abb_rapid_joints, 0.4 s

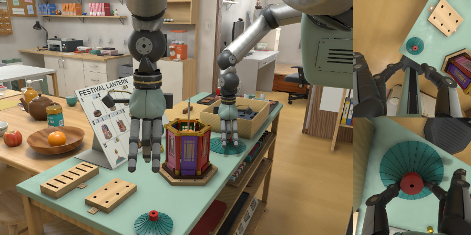R joints 84 51 -123 112 -56 -17 29, 396 -277 842, -2 0 -100, -47 88 1, 39, tips 0 -30 145, 23 92 138, 0 27 146, -23 93 137. L joints 118 57 -130 129 -69 2 -86, 404 295 1023, 0 1 -100, 46 -89 -1, 37, tips 0 28 145, 23 -101 131, 0 -26 147, -23 -101 131. Torso joints 841. Base. Camera 78 792 1310, 43 -84 -33, -89 -46 1
T_ROB_R: MoveAbsJ [83.9,51.3,-123.4,112.2,-55.7,-16.5,28.8], vmax, fine, tool0;
T_ROB_R: g_MoveTo 39.3;
T_ROB_R: Set_thumb [0.0,-29.9,144.8];
T_ROB_R: Set_index [23.0,92.3,137.7];
T_ROB_R: Set_middle [0.0,27.1,146.1];
T_ROB_R: Set_ring [-23.0,93.0,137.2];
T_ROB_L: MoveAbsJ [118.2,57.4,-130.1,128.8,-69.3,1.6,-86.1], vmax, fine, tool0;
T_ROB_L: g_MoveTo 36.5;
T_ROB_L: Set_thumb [0.0,27.7,145.0];
T_ROB_L: Set_index [23.0,-100.5,131.1];
T_ROB_L: Set_middle [0.0,-26.5,147.1];
T_ROB_L: Set_ring [-23.0,-100.6,131.0];
Set_torso [840.7];
Set_base [0.0,0.0,0.0];

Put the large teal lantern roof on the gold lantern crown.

T_ROB_R: MoveAbsJ [86.7,52.2,-122.1,115.1,-59.2,-15.3,31.0], vmax, fine, tool0;
T_ROB_R: g_MoveTo 24.0;
T_ROB_R: Set_thumb [0.0,-14.0,140.0];
T_ROB_R: Set_index [23.0,89.9,139.6];
T_ROB_R: Set_middle [0.0,2.7,137.9];
T_ROB_R: Set_ring [-23.0,88.5,140.2];
T_ROB_L: g_MoveTo 36.7;
T_ROB_L: Set_thumb [0.0,27.9,144.9];
T_ROB_L: Set_index [23.0,-103.7,128.0];
T_ROB_L: Set_middle [0.0,-26.6,147.0];
T_ROB_L: Set_ring [-23.0,-102.7,129.0];
Set_base [-0.2,0.0,0.0];
